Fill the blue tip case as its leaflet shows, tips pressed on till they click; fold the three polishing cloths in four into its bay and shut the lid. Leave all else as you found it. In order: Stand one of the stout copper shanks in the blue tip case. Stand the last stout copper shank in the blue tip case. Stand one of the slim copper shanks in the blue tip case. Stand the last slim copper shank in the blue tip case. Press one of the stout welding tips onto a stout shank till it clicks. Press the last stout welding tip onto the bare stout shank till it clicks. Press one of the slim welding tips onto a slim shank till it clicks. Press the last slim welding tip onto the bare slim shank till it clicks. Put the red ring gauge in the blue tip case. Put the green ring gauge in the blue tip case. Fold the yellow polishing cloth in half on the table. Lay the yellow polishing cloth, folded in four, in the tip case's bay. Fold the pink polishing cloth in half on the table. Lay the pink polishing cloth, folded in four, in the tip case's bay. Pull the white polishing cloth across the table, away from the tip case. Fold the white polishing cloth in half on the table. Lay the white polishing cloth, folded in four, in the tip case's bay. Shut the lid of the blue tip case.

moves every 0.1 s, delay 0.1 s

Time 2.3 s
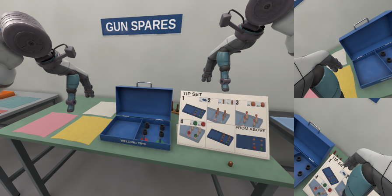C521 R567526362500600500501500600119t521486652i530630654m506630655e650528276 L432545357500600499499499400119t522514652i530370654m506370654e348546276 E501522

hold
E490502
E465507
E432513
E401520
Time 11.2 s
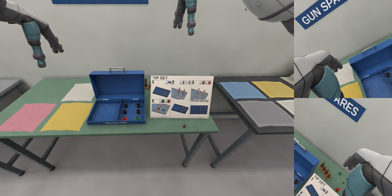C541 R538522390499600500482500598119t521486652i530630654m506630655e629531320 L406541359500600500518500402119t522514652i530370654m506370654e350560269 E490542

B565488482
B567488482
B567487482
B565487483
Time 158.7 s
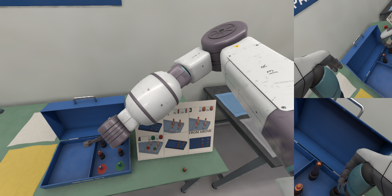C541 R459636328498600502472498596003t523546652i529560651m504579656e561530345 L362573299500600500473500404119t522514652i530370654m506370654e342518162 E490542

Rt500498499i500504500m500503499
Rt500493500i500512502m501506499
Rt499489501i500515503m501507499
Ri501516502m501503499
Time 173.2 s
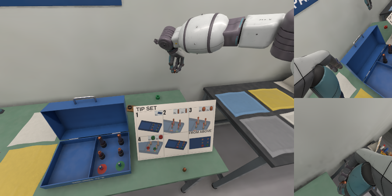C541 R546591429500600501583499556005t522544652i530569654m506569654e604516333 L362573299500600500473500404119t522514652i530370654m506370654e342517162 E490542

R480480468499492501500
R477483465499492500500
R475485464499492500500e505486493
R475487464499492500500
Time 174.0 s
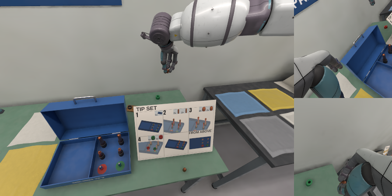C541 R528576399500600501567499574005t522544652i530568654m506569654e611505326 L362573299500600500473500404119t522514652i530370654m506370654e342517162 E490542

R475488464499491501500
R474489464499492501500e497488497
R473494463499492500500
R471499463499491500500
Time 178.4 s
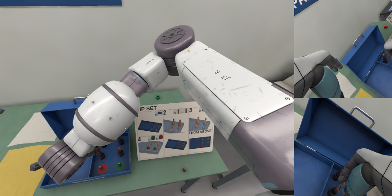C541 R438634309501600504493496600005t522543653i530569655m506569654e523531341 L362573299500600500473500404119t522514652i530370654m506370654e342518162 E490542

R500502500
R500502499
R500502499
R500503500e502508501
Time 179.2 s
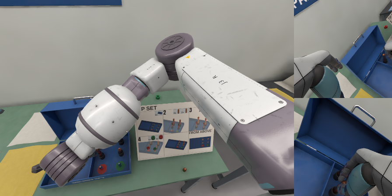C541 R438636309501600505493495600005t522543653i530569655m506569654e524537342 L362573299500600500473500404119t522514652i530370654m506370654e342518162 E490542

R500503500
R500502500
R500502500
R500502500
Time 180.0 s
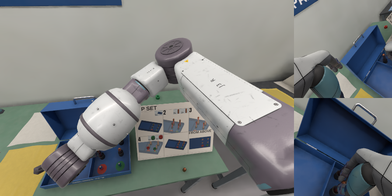C541 R438638309501600505493495600005t522543653i530569655m506569654e524540342 L362573299500600500473500404119t522514652i530370654m506370654e342518162 E490542

R500503499
R501503500t499508497i500495498
R500500500t500510497i500494498m500496499
R500499500
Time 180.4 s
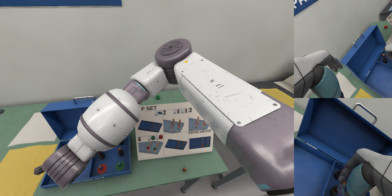C541 R438638309501600505493495600005t521544652i530568654m506569654e524540342 L362573299500600500473500404119t522514652i530370654m506370654e342518162 E490542

hold
Rm501495498
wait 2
Rt500514496i499492497m500494497
R500501500t501517494i499490496m500493496
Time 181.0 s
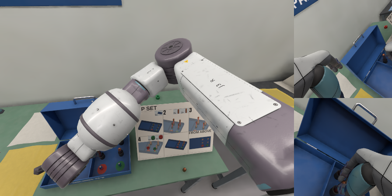C541 R438638309501600505493495600005t521544652i530568654m506569654e524540342 L362573299500600500473500404119t522514652i530370654m506370654e342518162 E490542

hold
R501502500t501515495i500491497m501493497
Rt500510497i500494498m501494498
R500502500t500511496i499493497
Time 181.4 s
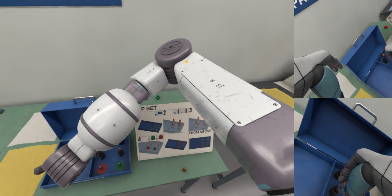C541 R438638309501600505493495600003t521545652i530568654m505569654e524540342 L362573299500600500473500404119t522514652i530370654m506370654e342518162 E490542

Rt501513496i499492497m501493497
R500503500t501516495i499491497
Rt501517494i500490496m501492496
R500503500
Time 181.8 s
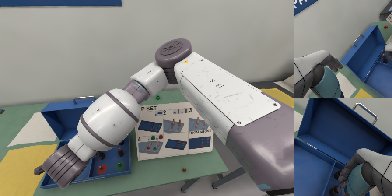C541 R438639309501600505493495600003t521545652i530567654m506569654e524540342 L362573299500600500473500404119t522514652i530370654m506370654e342518162 E490542

R500504500
hold
R500504500
hold
R500505500
hold
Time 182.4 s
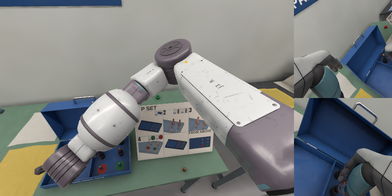C541 R438639309501600505493495600003t521545652i531567654m506569654e524541342 L362573299500600500473500404119t522514652i530370654m506370654e342518162 E490542

R501505500
hold
R500505500
R500505500
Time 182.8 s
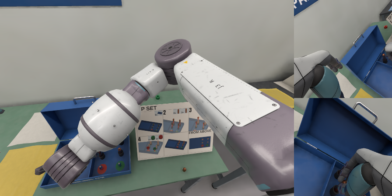C541 R438639309501600506493495600003t521545652i531566654m506569654e524541342 L362573299500600500473500404119t522514652i530370654m506370654e342518162 E490542

R500506500
hold
R501506500
R501506500
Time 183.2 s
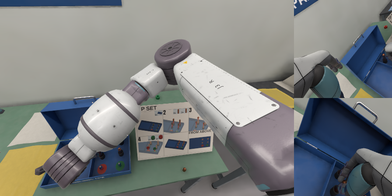C541 R438639309501600506493494600002t521545652i531566654m506569654e523541342 L362573299500600500473500404119t522514652i530370654m506370654e342518162 E490542

R500507500
hold
hold
hold
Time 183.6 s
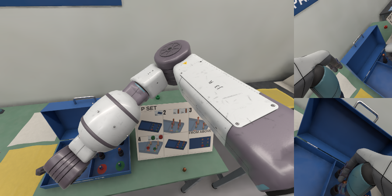C541 R438640309501600506493495600003t521545652i531566654m506569654e523541342 L362573299500600500473500404119t522514652i530370654m506370654e342518162 E490542

hold
Rt502516495i498492497
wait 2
R500502500
R501501500
R501499500
R500498500
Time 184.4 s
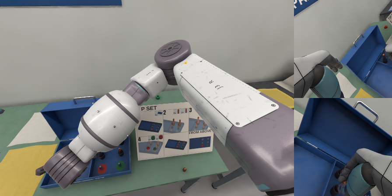C541 R439640309501600505493495600003t521545652i529567654m506570654e524541342 L362573299500600500473500404119t522514652i530370654m506370654e342518162 E490542

R500497500t502514496i500493498m500492497
R500497500t502511497i500495498m500493497
hold
hold
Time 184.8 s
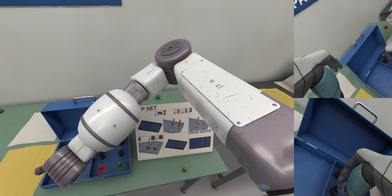C541 R438639309501600505493495600003t522545653i530568654m505569654e524541342 L362573299500600500473500404119t522514652i530370654m506370654e342518162 E490542

hold
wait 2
R500501500
R500502500
R500502500
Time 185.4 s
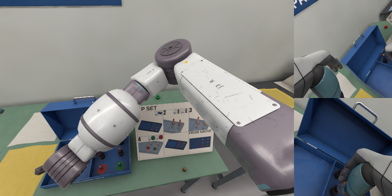C541 R438639309501600505493495600003t522545653i530568654m505569654e524541342 L362573299500600500473500404119t522514652i530370654m506370654e342518162 E490542

R500501500t500510497
hold
R500500500
hold
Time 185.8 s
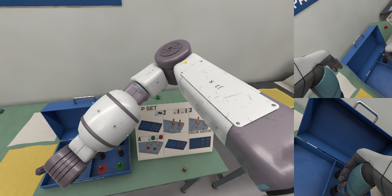C541 R438640309501600505493495600003t522545653i530568654m505569654e524541342 L362573299500600500473500404119t522514652i530370654m506370654e342518162 E490542

hold
Rt500505498i500497499m501497498
Rt501500500i500500501m500499500
Rt500499500i500501500m500501500
hold
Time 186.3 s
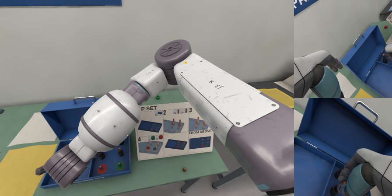C541 R438640309501600505493495600005t522544653i530569655m505570654e524541342 L362573299500600500473500404119t522514652i530370654m506370654e342518162 E490542

Rt500499500i500501499m500501500
Ri500502500m500501500
Rt500495500i500506500m500506500
Rt499490500i499512500m500512500
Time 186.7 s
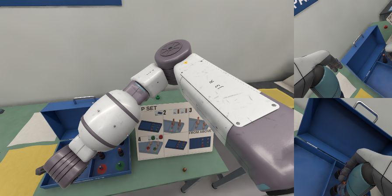C541 R438640309501600505493495600009t522542653i530571654m505571654e524541342 L362573299500600500473500404119t522514652i530370654m506370654e342518162 E490542

Ri499512500m501512500
Rt500495500i500507500m501506500
Rt500499500
hold
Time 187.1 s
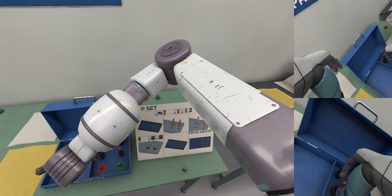C541 R438640309501600505493495600029t521533653i530582654m506583654e524541342 L362573299500600500473500404119t522514652i530370654m506370654e342518162 E490542

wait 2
R500496500
R500490499
R501481498
R504475498499502500500
R509474497499506501500
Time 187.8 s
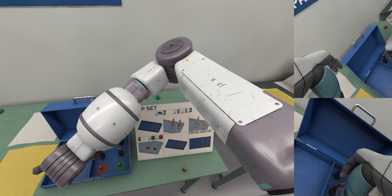C541 R439636308501600505493495600029t521533653i530582654m506583654e524538342 L362573299500600500473500404119t522514652i530370654m506370654e342518162 E490542

R515478494498509501500
R520484493497512500500
R522489494497514500500
R523493494498516500500e505495501
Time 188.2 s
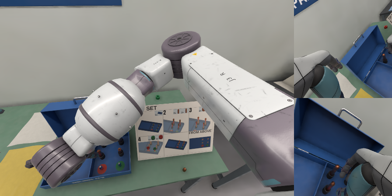C541 R444626306500600503505497600029t521533653i530582654m506583654e529535343 L362573299500600500473500404119t522514652i530370654m506370654e342518162 E490542

R522495495498516500500e500484499
R521497496499516499500e497478498
R521500497499516499500e496480497
R521501498500516499500e498488498
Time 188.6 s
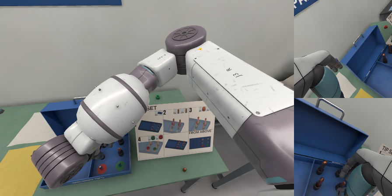C541 R454624304499600500528500596029t521533653i530582654m506583654e530530343 L362573299500600500473500404119t522514652i530370654m506370654e342518162 E490542

R521502498500516499500e500490499
R521501498499516499500e500486498
R521501498499516499500e504491500
R521502498500516499500e507501502
